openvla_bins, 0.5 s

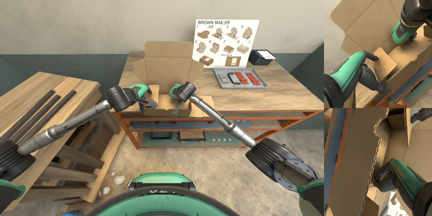R 113 -58 637, 54 14 83, -75 -37 55, 0, tips 14 34 124, 20 46 122, 5 50 123, -12 50 120, -28 51 109. L -80 -38 542, 6 40 91, -25 89 -38, 96, tips 16 10 123, 23 -99 126, 6 -106 126, -10 -40 66, -21 -39 60. Base. Head 0 46. Camera 495, 0 -59 -81

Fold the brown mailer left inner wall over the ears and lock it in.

128 128 128 128 128 128 0 128 128 128 128 128 128 128 128 128 128 128 128 128 128 128 128 134 121 109 128 151 255 127 130 128 129 122 126 128 128 128 128 128 128 128 128 128 128 128 128 128 128
